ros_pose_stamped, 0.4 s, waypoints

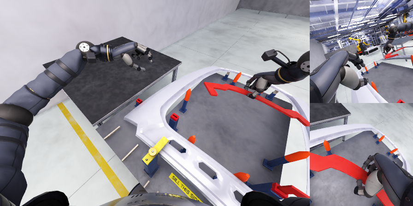R 487 -413 394, -12 25 -96, 92 -35 -20, 19, tips 17 23 108, 17 68 109, 7 45 63, -10 43 56, -22 42 51. L 558 37 498, -4 -72 -69, -38 65 -66, 30, tips 15 -24 124, 24 -69 125, 6 -70 125, -10 -40 66, -21 -39 60. Base. Head 0 50. Camera 128 0 759, 64 0 -77, 0 -100 0
right_pose: {position: {x: 0.4870, y: -0.4128, z: 0.3938}, orientation: {x: -0.820, y: -0.555, z: -0.022, w: 0.136}}
right_gripper: {position: 0.0187}
right_thumb: {thumb_x: 0.0172, thumb_y: 0.0230, thumb_z: 0.1081}
right_index: {index_x: 0.0174, index_y: 0.0683, index_z: 0.1086}
right_middle: {middle_x: 0.0067, middle_y: 0.0450, middle_z: 0.0628}
right_ring: {ring_x: -0.0098, ring_y: 0.0430, ring_z: 0.0560}
right_little: {little_x: -0.0218, little_y: 0.0418, little_z: 0.0506}
left_pose: {position: {x: 0.5582, y: 0.0375, z: 0.4978}, orientation: {x: 0.171, y: -0.904, z: 0.380, w: 0.093}}
left_gripper: {position: 0.0301}
left_thumb: {thumb_x: 0.0151, thumb_y: -0.0243, thumb_z: 0.1243}
left_index: {index_x: 0.0238, index_y: -0.0691, index_z: 0.1249}
left_middle: {middle_x: 0.0062, middle_y: -0.0696, middle_z: 0.1252}
left_ring: {ring_x: -0.0099, ring_y: -0.0402, ring_z: 0.0662}
left_little: {little_x: -0.0214, little_y: -0.0391, little_z: 0.0598}
base: {forward: 0.0000, left: 0.0000, turn_left: 0.000}
head: {pan: 0.001, tilt: 0.874}

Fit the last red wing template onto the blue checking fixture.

right_pose: {position: {x: 0.4925, y: -0.3889, z: 0.4576}, orientation: {x: -0.726, y: -0.662, z: -0.033, w: 0.183}}
right_gripper: {position: 0.0042}
right_thumb: {thumb_x: 0.0181, thumb_y: 0.0440, thumb_z: 0.0968}
right_index: {index_x: 0.0215, index_y: 0.0470, index_z: 0.0969}
right_ring: {ring_x: -0.0100, ring_y: 0.0429, ring_z: 0.0559}
right_little: {little_x: -0.0215, little_y: 0.0418, little_z: 0.0505}
left_pose: {position: {x: 0.5579, y: 0.0380, z: 0.4980}, orientation: {x: 0.171, y: -0.904, z: 0.380, w: 0.092}}
left_gripper: {position: 0.0302}
left_thumb: {thumb_x: 0.0153, thumb_y: -0.0244, thumb_z: 0.1243}
left_index: {index_x: 0.0238, index_y: -0.0693, index_z: 0.1250}
left_middle: {middle_x: 0.0061, middle_y: -0.0690, middle_z: 0.1252}
left_ring: {ring_x: -0.0099, ring_y: -0.0402, ring_z: 0.0666}
left_little: {little_x: -0.0213, little_y: -0.0391, little_z: 0.0592}
base: {forward: -0.0001, left: 0.0000, turn_left: 0.000}
